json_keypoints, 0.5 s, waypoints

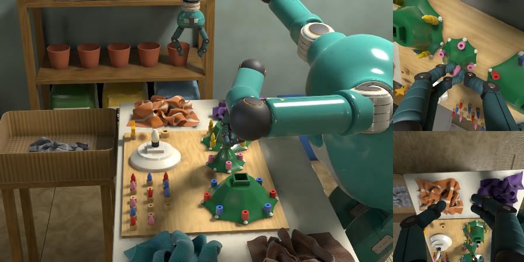R 462 -443 964, 0 0 -100, -100 -1 0, 47, tips 0 -32 145, 12 32 147, -12 31 147. L 383 1 861, 18 -19 -97, -33 91 -24, 0, tips 0 7 145, 12 -13 147, -12 0 143. Base. Camera 631 1543 1714, -9 -88 -47, -100 9 1
{"right": {"points": [461.9, -443.1, 1084.2, 495.2, -443.0, 964.2, 428.7, -443.6, 964.2], "thumb": [0.0, -32.2, 145.3], "index": [11.5, 31.8, 146.7], "middle": [-11.5, 31.2, 146.5]}, "left": {"points": [362.0, 24.0, 976.8, 379.8, 10.5, 858.5, 386.5, -7.7, 863.2], "thumb": [0.0, 7.1, 144.8], "index": [11.5, -12.9, 147.3], "middle": [-11.5, 0.1, 143.3]}, "base": [0.0, 0.0, 0.000]}

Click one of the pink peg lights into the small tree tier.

{"right": {"points": [462.0, -443.4, 1084.1, 495.4, -443.2, 964.1, 428.6, -443.8, 964.1], "thumb": [0.0, -32.0, 145.0], "index": [11.5, 32.2, 146.7], "middle": [-11.5, 30.7, 146.4]}, "left": {"points": [412.3, 8.8, 972.3, 431.4, -2.5, 854.0, 440.3, -19.8, 858.7], "thumb": [0.0, -8.3, 137.4], "index": [11.5, 9.4, 136.7], "middle": [-11.5, 6.6, 139.8]}, "base": [-0.4, -0.2, 0.000]}
